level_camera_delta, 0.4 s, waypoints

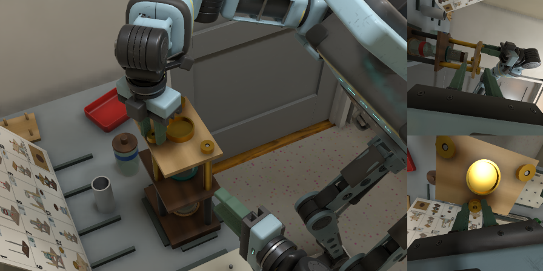R -103 766 673, 0 100 0, 81 0 -59, 26. L 26 801 538, -64 0 77, 0 -100 1, 36. Camera 1066, -1 75 66, 100 1 0

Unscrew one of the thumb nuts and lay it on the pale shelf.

R500490502500609500515 L500500500
